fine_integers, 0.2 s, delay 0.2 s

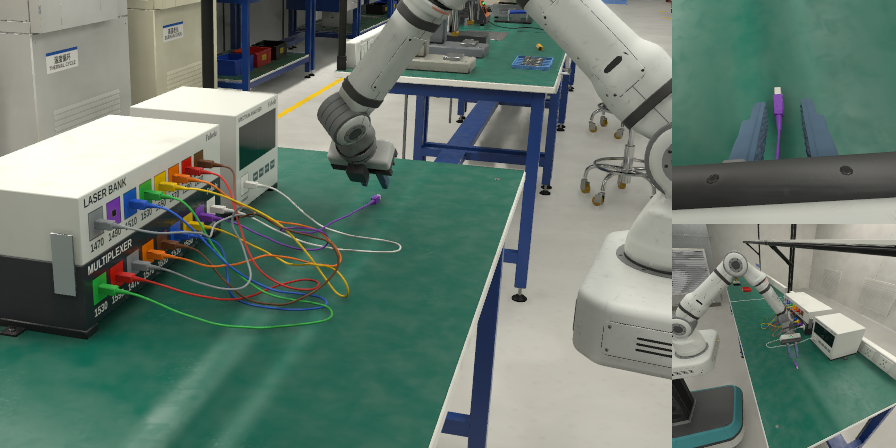R 602 -174 54, 3 -75 -66, -100 -4 1, 28. Base. Camera 13 1368 521, 38 -87 -32, -91 -40 3
60180,-17429,5378,17597,-16819,7854,2843,0,0,0

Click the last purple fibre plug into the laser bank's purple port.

60502,-19107,5256,17513,-16881,7814,2843,18,0,0
